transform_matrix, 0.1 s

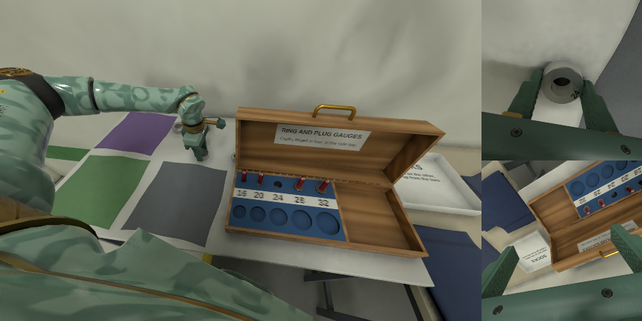R 295 -199 500, 12 1 -99, 0 100 1, 110. L 457 319 22, -1 0 -100, -97 -24 1, 46. Base. Head 23 52. Camera 146 29 479, 57 24 -78, 39 -92 0
right matrix: -0.992 -0.001 0.123 0.295 0.000 1.000 0.006 -0.199 -0.123 0.006 -0.992 0.500; gripper: 0.110
left matrix: 0.244 -0.970 -0.007 0.457 -0.970 -0.244 0.004 0.319 -0.006 0.006 -1.000 0.022; gripper: 0.046
base: 0.000 0.000 0.000
head: 0.398 0.901

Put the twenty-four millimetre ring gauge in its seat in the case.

left matrix: 0.245 -0.970 -0.006 0.456 -0.970 -0.245 0.004 0.319 -0.005 0.005 -1.000 0.025; gripper: 0.036
head: 0.397 0.903
